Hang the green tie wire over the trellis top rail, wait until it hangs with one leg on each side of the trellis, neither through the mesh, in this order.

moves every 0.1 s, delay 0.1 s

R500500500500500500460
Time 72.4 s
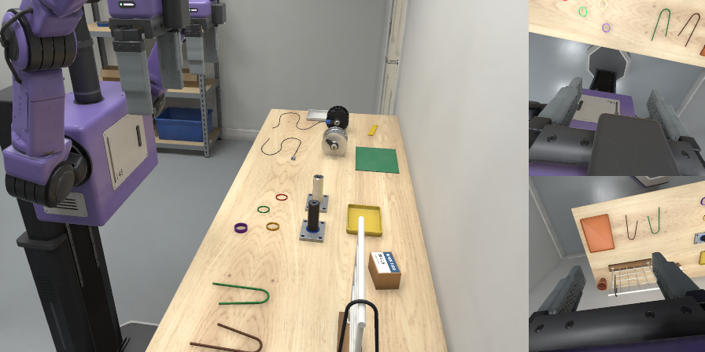C528 R462544386500600500518500598094e407533432 L464558481499600500483500401094e443539553

R503505504500495501460
R507512509500488502460
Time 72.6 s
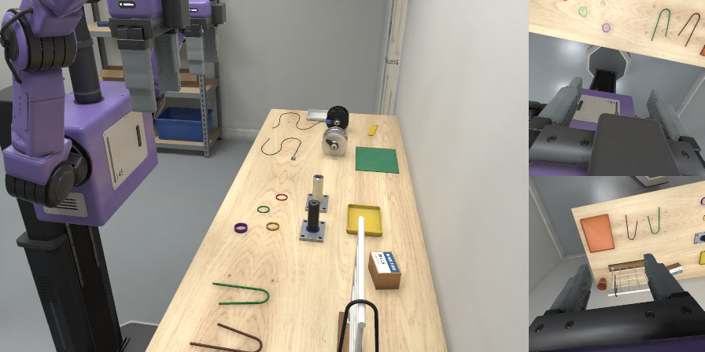C528 R462544386500600500517500598058e407533432 L464558481499600500483500401094e443539553

R512523516501477503470
R517533522502468504500
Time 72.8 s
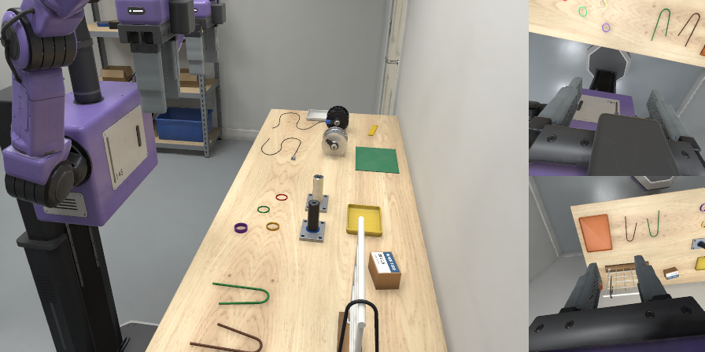C528 R463546388499600500509500600033e407533432 L464558480500600500483500401094e443539553

R521542527503460505500
R523547531504455505500
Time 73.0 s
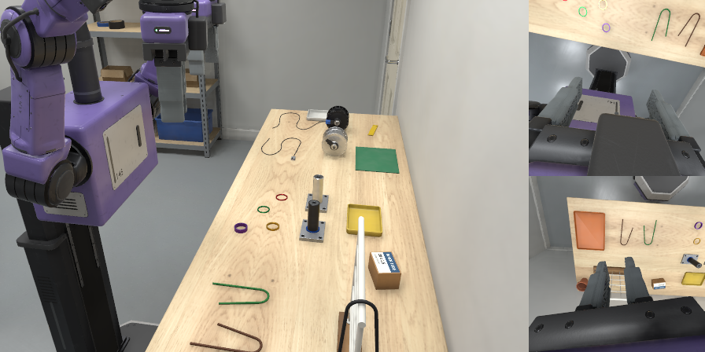C528 R466553392496600501487498599024e406533434 L464558481499600500483500401094e443539553

R524550532505451505500
R523552532506450504500
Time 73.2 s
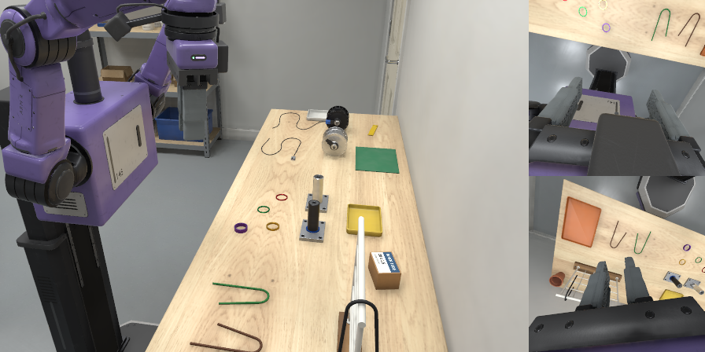C528 R471562398492600502460495591024e405532435 L464558481499600500483500401094e443539553

R522553532506449503500e504502496
R521553532507449502500e506503493
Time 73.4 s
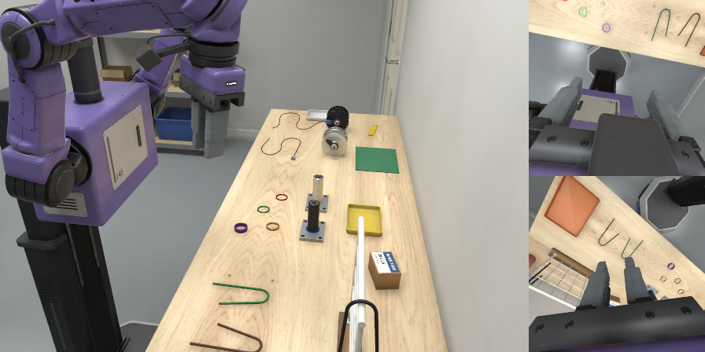C528 R475571403488599502434490574024e405532434 L465558481499600500483500401094e443539553

R520554531508449502500e509504490
R519555530509449501500
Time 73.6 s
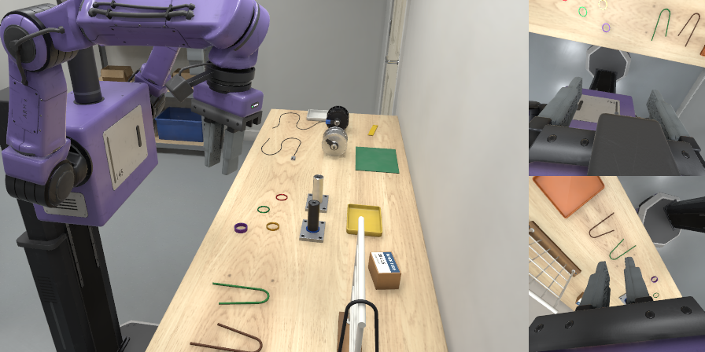C528 R479581409486599502414486549024e406533434 L464558481499600500483500401094e443540553

R518556529509449500500
R517557529509449499500
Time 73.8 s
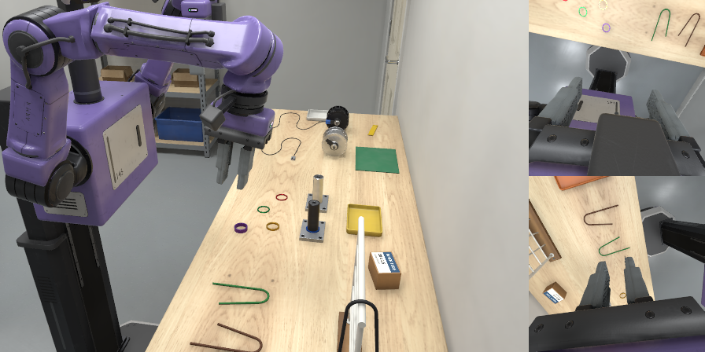C528 R482591414484599503403483518024e409534431 L464558481500600500483500401094e443539553

R515558528509449498500
R513559527508449497500
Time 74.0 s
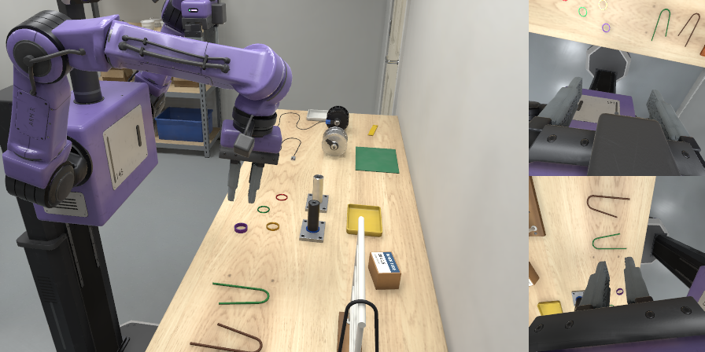C528 R485601420483599503402484486024e411535428 L464558481499600500483500401094e443539553

R511560525508449496500e516514482
R508561524507450495500e516515483
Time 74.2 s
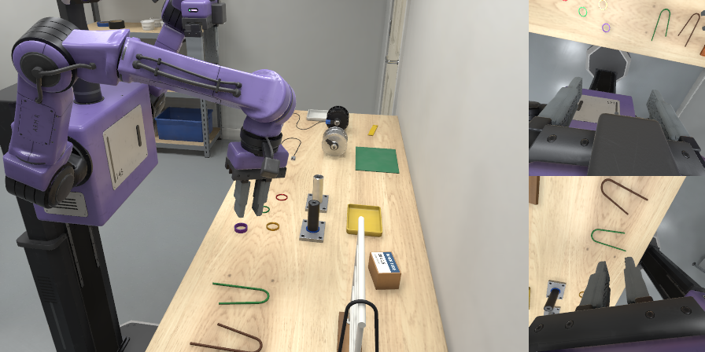C528 R488612425484599503412486455024e414538424 L464558481499600500483500401094e443539553

R505562522506452494500e515515482
R502562520505454493500e514515481
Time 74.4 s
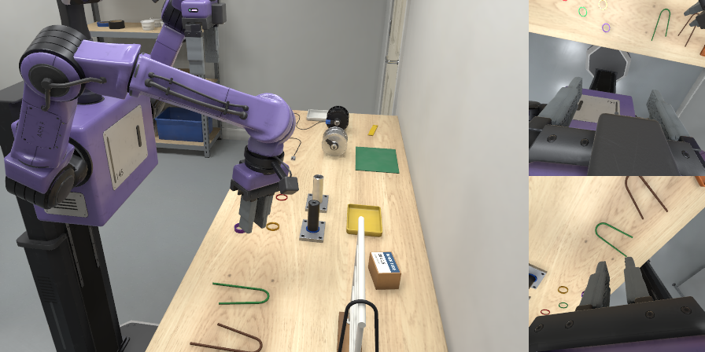C528 R489623429485599502430491430024e417540421 L465558481499600500483500401094e443540553

R500559517504459491500e512514483
R497555513502465491500
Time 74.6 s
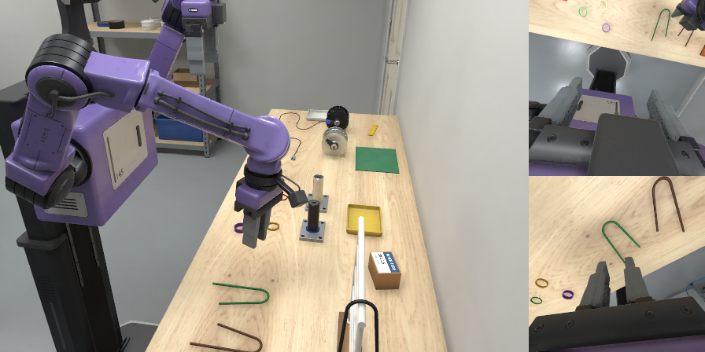C528 R489634433489599501452496412024e420543418 L465558481500600500483500401094e443539553

R496545510501475491500
R495534506500484493500
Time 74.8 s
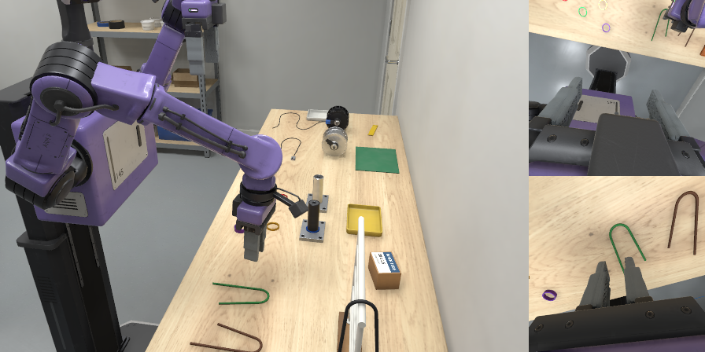C528 R489644435494600501471499404024e422546416 L465558481499600500483500401094e443539553

R496521503500492495500
hold
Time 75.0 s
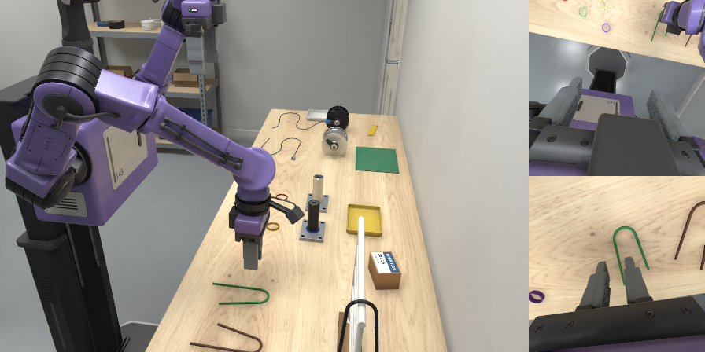C528 R488649436498600500480500402024e423547414 L465558481499600500483500401094e443539553

R499503500
hold
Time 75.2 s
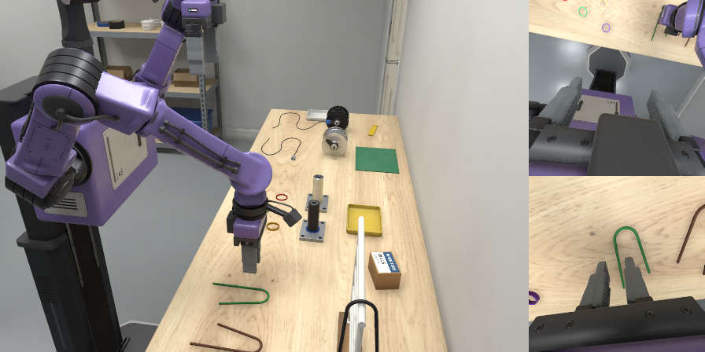C528 R488651436500600500482500402024e423547414 L464558481499600500483500401094e443539553

hold
R502513500
R503526500
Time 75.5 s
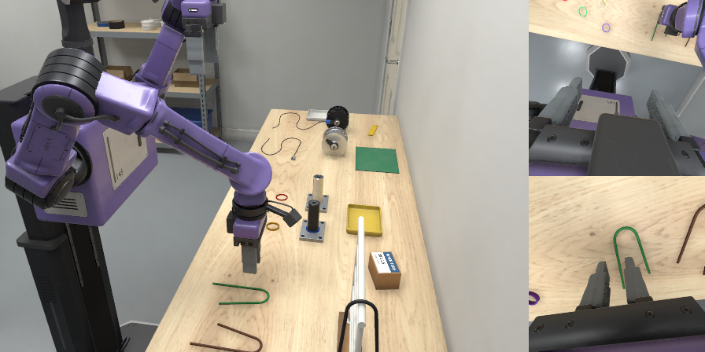C528 R488651436500600500481500402024e423547414 L464558481499600500483500401094e443539553

R503535500499500500500
R502534500
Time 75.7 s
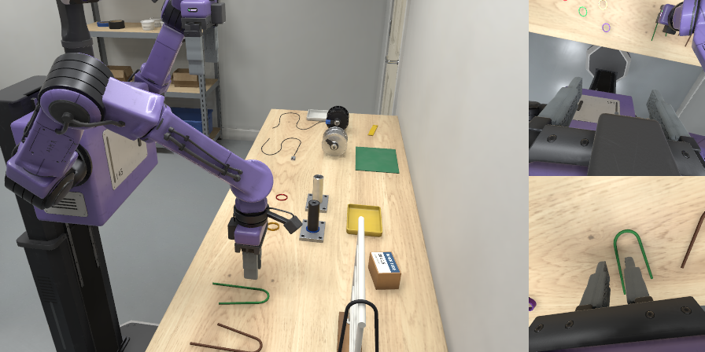C528 R488657436500600500481500402024e426549414 L464558481500600500483500401094e443539553

R500527500e514510505
R499519500e509507504
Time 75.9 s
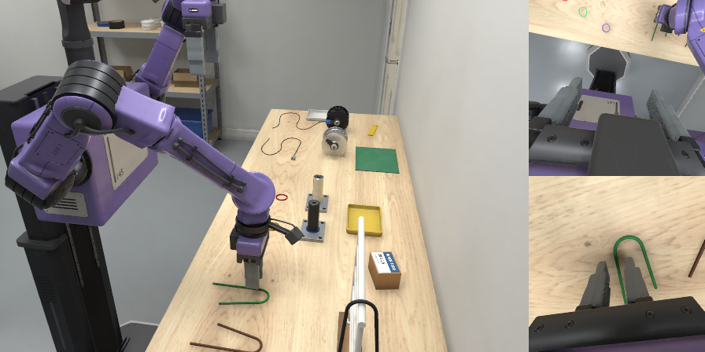C528 R489663436499600500481499402024e429552414 L465558481499600500483500401094e443539553

R499511500e505504502
R500506500e503502501
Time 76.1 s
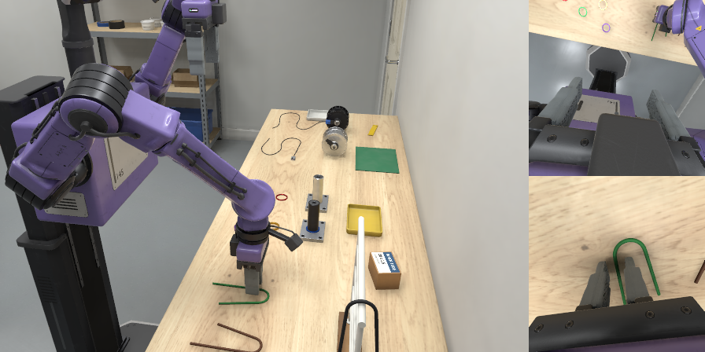C528 R489666436500600500481500402024e431553415 L465558481499600500483500401094e443539553

hold
hold
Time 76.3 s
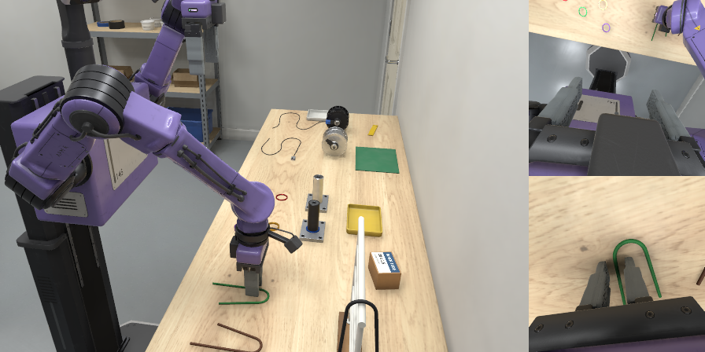C528 R489667436500600500481500402024e432554415 L464558481500600500483500401094e443539553

hold
R500502500500500500476
hold
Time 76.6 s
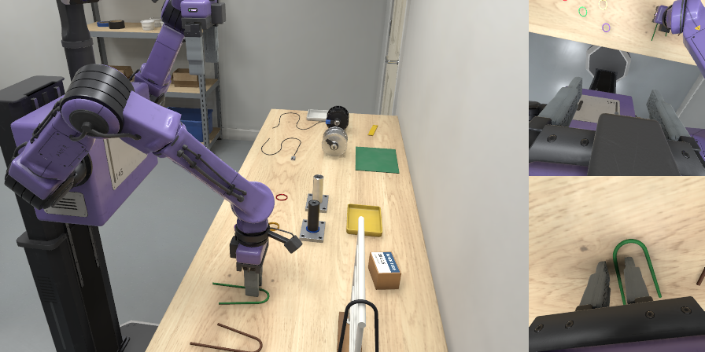C528 R489667436500600500481500402024e432554415 L464558481500600500483500401094e443539553

R500502499
hold
